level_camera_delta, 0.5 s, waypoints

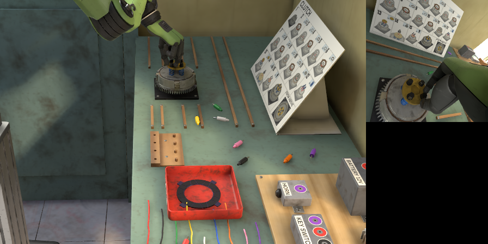R -14 708 1498, 3 100 -1, 90 -4 -44, 6, tips 13 31 124, 16 60 126, 7 45 64, -10 42 56. Base. Camera 814, 2 53 85, 100 -3 0

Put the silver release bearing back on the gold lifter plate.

R500485500500500499501t501501500i500504500m500498504r500499505 B500500500
